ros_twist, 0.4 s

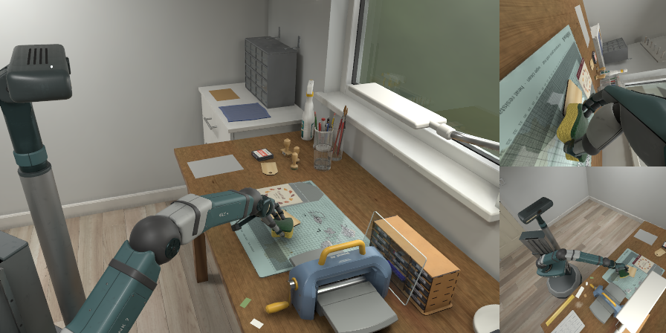R 147 783 55, 45 31 -84, -47 88 8, 59, tips 14 8 124, 21 84 126, 4 80 125. Camera 559 -225 851, -40 78 -47, 89 45 -1

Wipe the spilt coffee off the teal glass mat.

twist: {linear: {x: -0.076, y: 0.157, z: -0.034}, angular: {x: 0.12, y: 0.00, z: 0.11}}
gripper: {position: 0.044}
thumb: {thumb_x: 0.000, thumb_y: 0.000, thumb_z: 0.000}
index: {index_x: 0.000, index_y: 0.000, index_z: 0.000}
middle: {middle_x: 0.000, middle_y: 0.000, middle_z: 0.000}
